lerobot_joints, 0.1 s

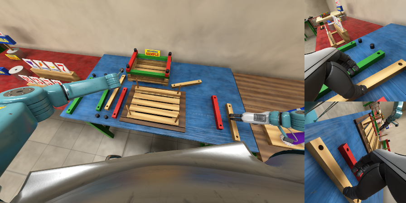R joints 88 101 -133 90 164 -36 -151, 280 -527 57, 39 -13 -91, 31 95 0, 41, tips 15 19 125, 21 74 126, 4 75 125. L joints 71 24 -97 74 -153 77 -35, 611 196 72, 39 -17 -90, -39 -92 0, 40, tips 15 -20 124, 21 -75 126, 4 -75 125. Torso joints 368. Base. Camera 117 -9 609, 53 -7 -85, -13 -99 0
{"right_j1.pos": 88.4, "right_j2.pos": 100.7, "right_j3.pos": -133.0, "right_j4.pos": 90.4, "right_j5.pos": 163.7, "right_j6.pos": -35.9, "right_j7.pos": -151.2, "right_grip.pos": 42, "right_thumb_x.pos": 15.2, "right_thumb_y.pos": 18.9, "right_thumb_z.pos": 124.6, "right_index_x.pos": 21.0, "right_index_y.pos": 74.3, "right_index_z.pos": 125.6, "right_middle_x.pos": 4.2, "right_middle_y.pos": 74.6, "right_middle_z.pos": 124.9, "left_j1.pos": 71.1, "left_j2.pos": 23.6, "left_j3.pos": -96.6, "left_j4.pos": 74.3, "left_j5.pos": -152.6, "left_j6.pos": 76.8, "left_j7.pos": -35.2, "left_grip.pos": 42, "left_thumb_x.pos": 15.0, "left_thumb_y.pos": -19.5, "left_thumb_z.pos": 124.3, "left_index_x.pos": 21.0, "left_index_y.pos": -74.8, "left_index_z.pos": 125.5, "left_middle_x.pos": 3.9, "left_middle_y.pos": -74.5, "left_middle_z.pos": 125.0, "t1.pos": 367.9, "forward.pos": 0.0, "left.pos": 0.0, "turn_left.pos": 0.0}

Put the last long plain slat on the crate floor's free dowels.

{"right_j1.pos": 88.5, "right_j2.pos": 100.6, "right_j3.pos": -133.2, "right_j4.pos": 90.3, "right_j5.pos": 163.9, "right_j6.pos": -35.9, "right_j7.pos": -151.4, "right_grip.pos": 43, "right_thumb_x.pos": 14.7, "right_thumb_y.pos": 18.8, "right_thumb_z.pos": 123.8, "right_index_x.pos": 21.0, "right_index_y.pos": 75.0, "right_index_z.pos": 124.8, "right_middle_x.pos": 4.2, "right_middle_y.pos": 74.6, "right_middle_z.pos": 124.8, "left_j1.pos": 71.1, "left_j2.pos": 21.2, "left_j3.pos": -98.8, "left_j4.pos": 70.8, "left_j5.pos": -151.2, "left_j6.pos": 77.0, "left_j7.pos": -32.9, "left_grip.pos": 42, "left_thumb_x.pos": 15.1, "left_thumb_y.pos": -19.3, "left_thumb_z.pos": 124.3, "left_index_x.pos": 20.9, "left_index_y.pos": -74.5, "left_index_z.pos": 124.8, "left_middle_x.pos": 4.0, "left_middle_y.pos": -74.6, "left_middle_z.pos": 125.0, "t1.pos": 368.3, "forward.pos": -0.2, "left.pos": 0.0, "turn_left.pos": 0.0}
